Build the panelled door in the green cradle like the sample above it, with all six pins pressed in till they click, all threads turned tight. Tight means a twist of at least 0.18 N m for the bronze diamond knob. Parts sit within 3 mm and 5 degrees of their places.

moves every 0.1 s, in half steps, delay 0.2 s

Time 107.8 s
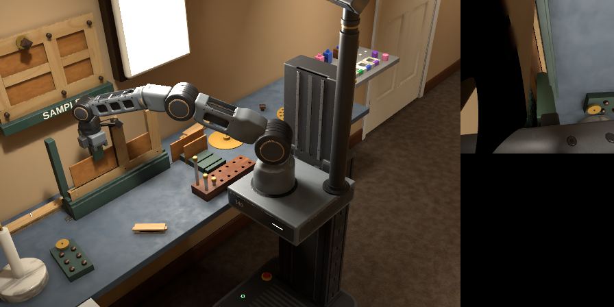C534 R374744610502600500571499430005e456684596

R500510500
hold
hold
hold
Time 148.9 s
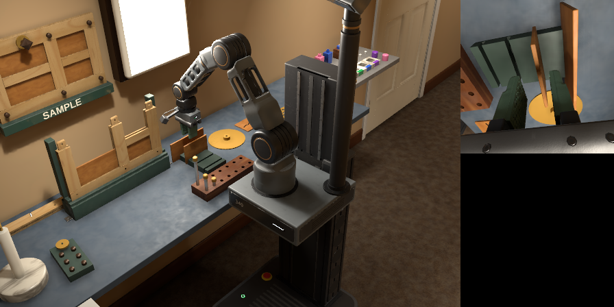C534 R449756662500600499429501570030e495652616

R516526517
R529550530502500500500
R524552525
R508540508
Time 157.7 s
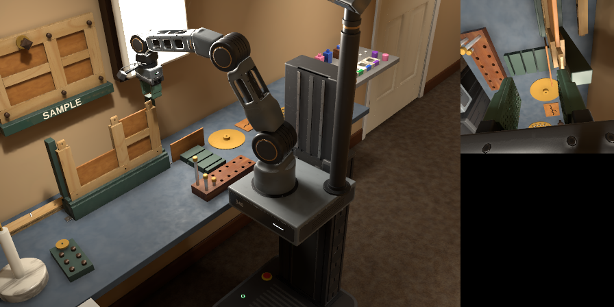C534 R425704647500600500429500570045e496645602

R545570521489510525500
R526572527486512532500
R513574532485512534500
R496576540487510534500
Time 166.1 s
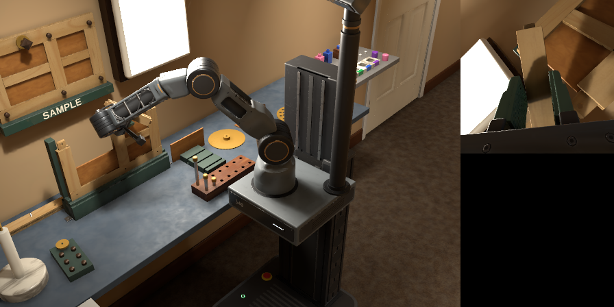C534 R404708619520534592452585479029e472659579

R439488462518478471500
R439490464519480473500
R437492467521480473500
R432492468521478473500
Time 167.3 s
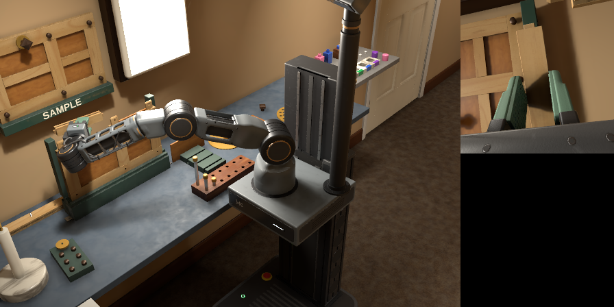C534 R371705605493499600501600501029e455685570

R516504507500488500500
R534506515500476500500
R536510515500478500500
R518520506
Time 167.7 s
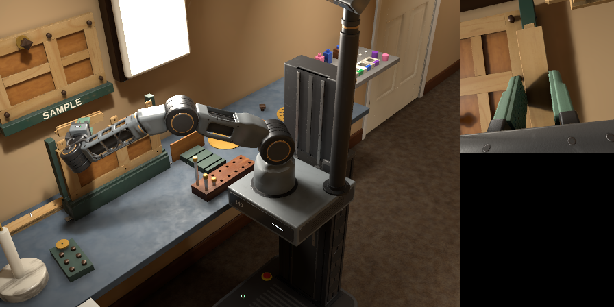C534 R374706607484499599501600501029e460675571

R500534500502498498500
R500540502503500495500
R502534502503500495500
R502524502
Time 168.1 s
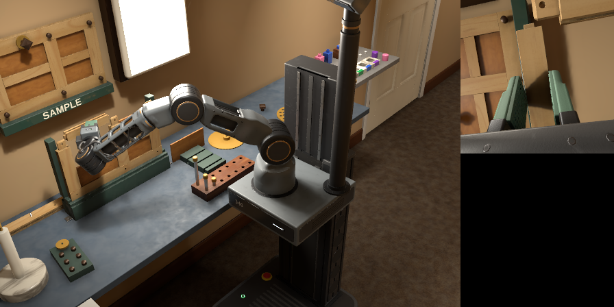C534 R376712608479499598502600502029e461674572

R500512498
R497504497
R495502497
R498508498497500505500
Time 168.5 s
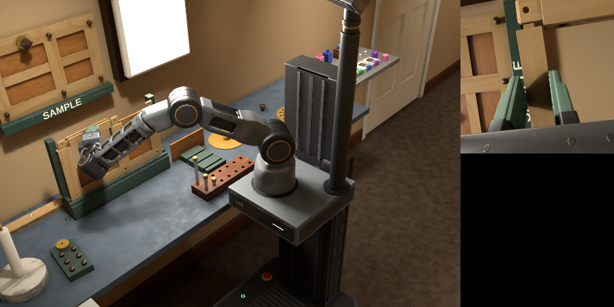C534 R376716607479498598503600503029e460676572

R500508500
hold
R500500500498500500500
hold
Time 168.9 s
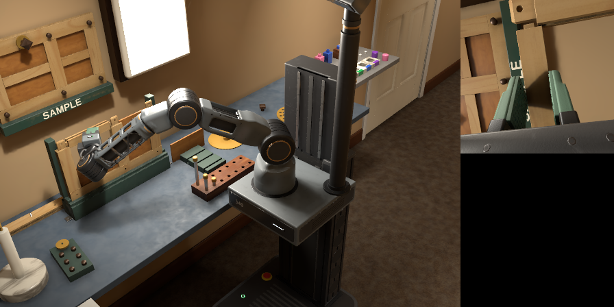C534 R376717607479499598501600501029e459676571

hold
R500504500
R502512502
R502512502
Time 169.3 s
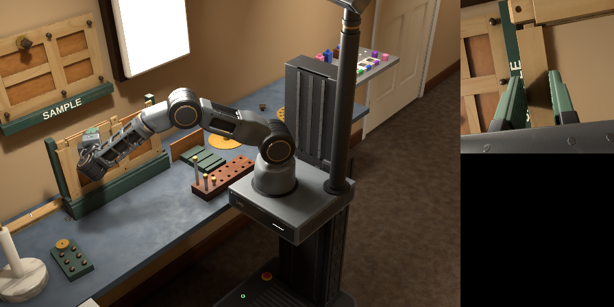C534 R376717607479500598501600500029e460676571

hold
hold
hold
R498498498
R497492497
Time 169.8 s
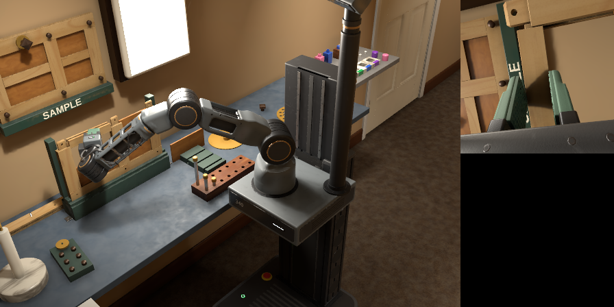C534 R376718608480500598499600500029e459676572

R496490499
R498496500
R500506502
R500514502
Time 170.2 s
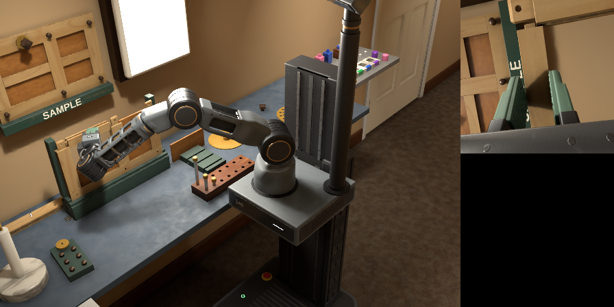C534 R376717607479500598501600500029e460676571

R500510502
hold
hold
hold
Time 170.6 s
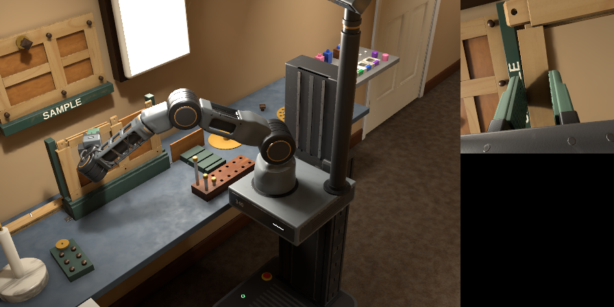C534 R376718608480500598499600500029e459677572

R498498498
R497490497
R499490496
R503496497
R506506499
R504514499
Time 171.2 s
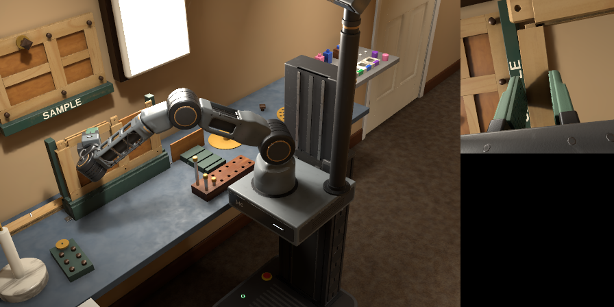C534 R376717607479500598501600500029e460676571

hold
R500504500
hold
hold
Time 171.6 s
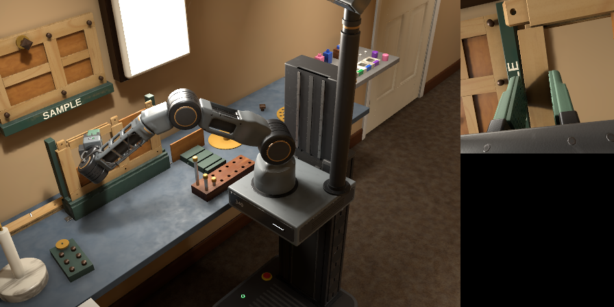C534 R377719607479500598501600500029e459677571

R500536500
R500572500
R500590500
R500580500
R502556500
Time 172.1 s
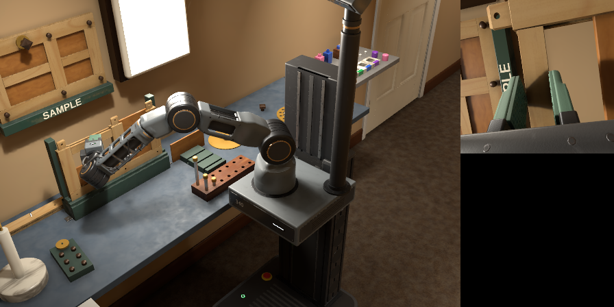C534 R377726607479500598501600500029e457681571

R500532500
R500518500
R500516500
R500510500
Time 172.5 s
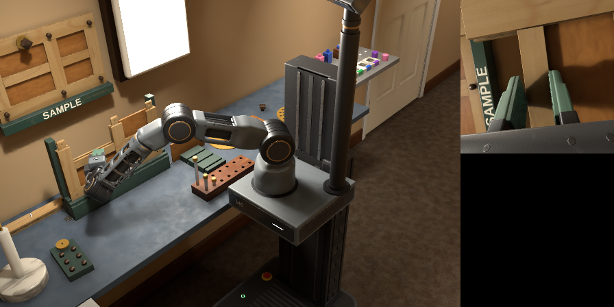C534 R377739607479500598501600500029e454689570

hold
hold
R500504500500500498513
hold
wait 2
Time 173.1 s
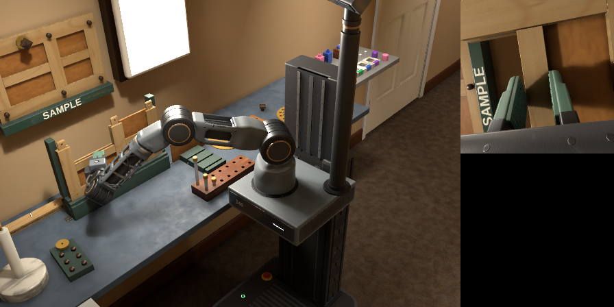C534 R377741607479499598501600501029e453690570

hold
hold
hold
hold
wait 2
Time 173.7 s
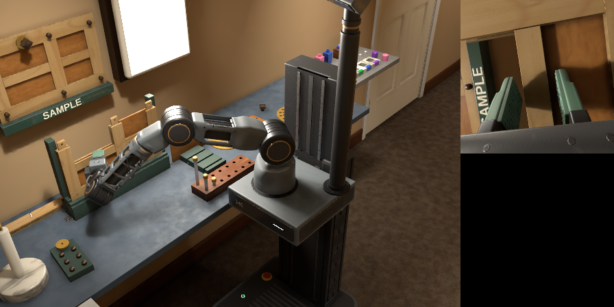C534 R377741607479499598502600501042e453690570

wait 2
R514500489
R529502475498500502500
R551506460496508509500
R570512456493518516500
R583522470492526518500
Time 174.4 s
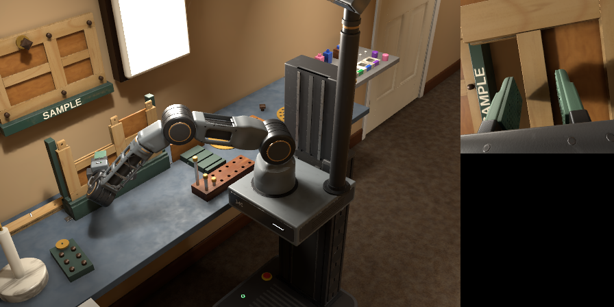C534 R381741604480500598500600500042e455686568

R586528489491528523488
R581532507489530525500
R576532518487530525500
R570530528487530525500
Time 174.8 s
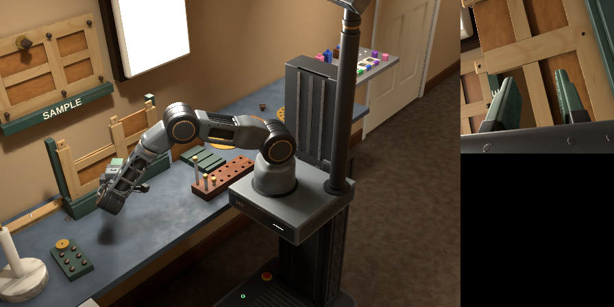C534 R398746599497504600485599495042e457683565

R563528533489530525500
R558524539489530525500
R552520540489528525500
R548520541487528525500
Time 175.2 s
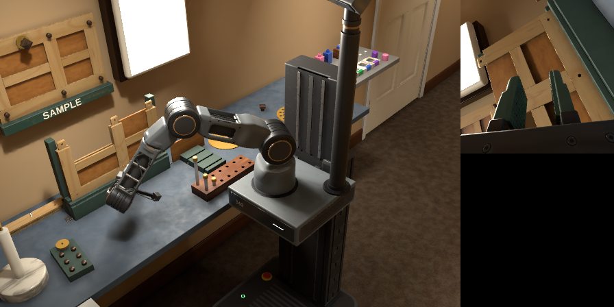C534 R411752604514513598468594492030e458681567

R543518540487528525500
R542514542489528525500
R540512542489526525500
R538510543487526525500
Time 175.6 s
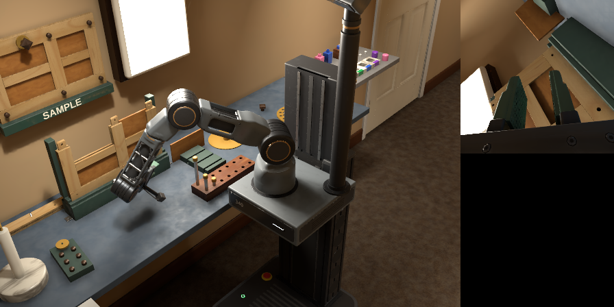C534 R421756612530525592449586493030e459677574

R534508542487526525500
R532506542489526525500
R530506543489526525500
R530504543487526525500
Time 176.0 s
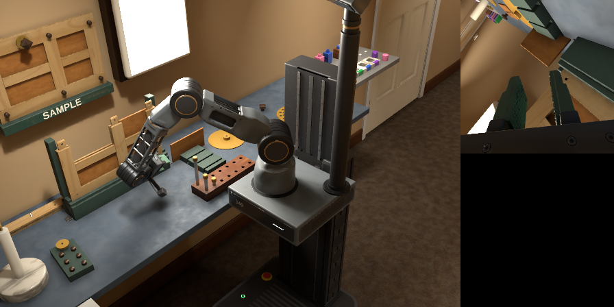C534 R430758622542541581431573499030e462670584

R528504543487526525500
R528502543487526525500
R526500543488526527500
R524498544488524527500
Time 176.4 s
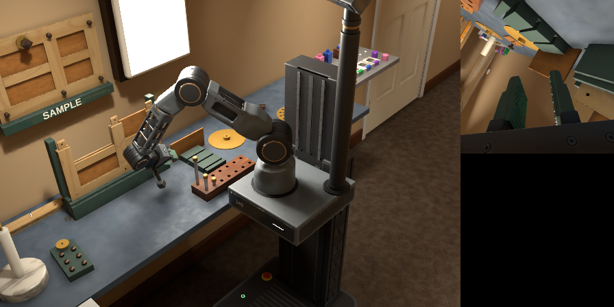C534 R437759632547557567419558508030e467665592

R522498544489524525500
R522498544487526525500
R522496544487526525500
R522494544487524525500
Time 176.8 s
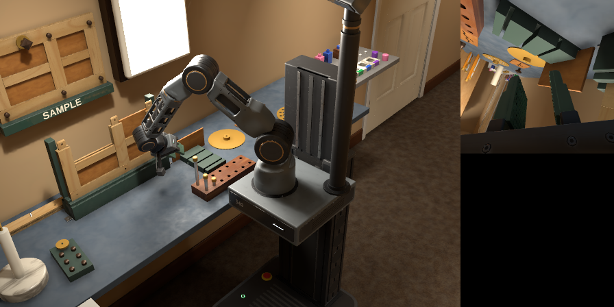C534 R441759640547569555412545517030e472661598

R520492545487524525500
R518490547487524525500
R518490547487524525500
R518488547487524525500
